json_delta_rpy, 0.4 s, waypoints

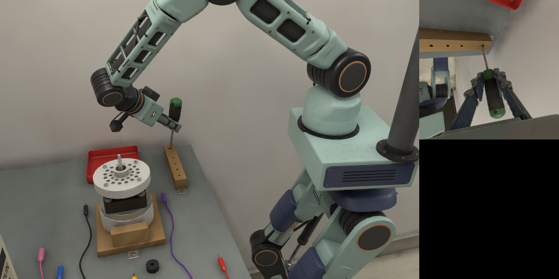R 427 -162 129, -46 -60 -66, 67 -72 18, 26. Base. Camera 384 810 642, -6 -86 -51, -100 7 0

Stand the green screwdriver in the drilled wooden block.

{"arm": {"position": {"x": -1.2, "y": 0.4, "z": -2.4}, "rotation": {"roll": -0.7, "pitch": -0.7, "yaw": -0.1}, "grip": 0.00}, "base": {"forward": 0.0, "left": -0.1, "turn_left": 0.0}}
